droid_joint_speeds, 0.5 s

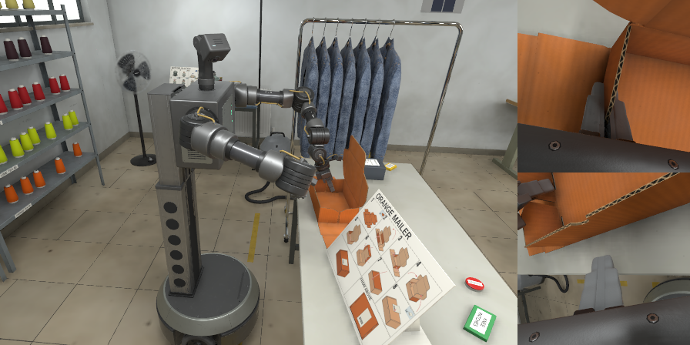R joints 81 28 -110 121 -31 -39 -17, 467 -27 66, 38 53 -76, 9 -83 -55, 0. L joints 89 13 -119 89 -57 -26 -10, 610 123 23, 44 3 -90, 7 -100 0, 3. Torso joints 733. Base. Camera 377 -1264 795, -8 89 -45, 99 10 2

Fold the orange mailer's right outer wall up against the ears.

[0.01, 0.38, -0.09, 0.14, 0.07, -0.07, -0.30, 1.00, 0.00, 0.00, 0.00, 0.00, 0.00, 0.00, 0.00, 1.00, 0.002, 0.000, 0.000, 0.000]
